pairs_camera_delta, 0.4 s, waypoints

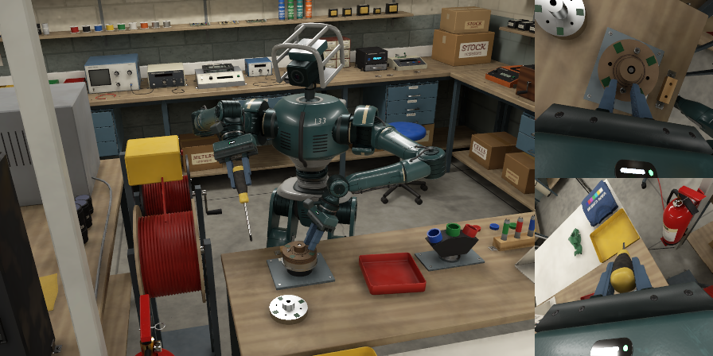R -70 12 1331, 17 94 -29, -95 23 19, 29. L 136 210 1602, -39 89 24, -33 -38 87, 25. Base. Camera 962, -3 -91 -42

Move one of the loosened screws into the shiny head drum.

R: position x=+0 y=+0 z=+0 rotation rx=-0.1 ry=+0.0 rz=+0.0 grip=-29 | L: position x=+0 y=+0 z=+0 rotation rx=+0.0 ry=+0.5 rz=+0.2 grip=-25 | base forward=+0 left=+0 turn_left=+0.0
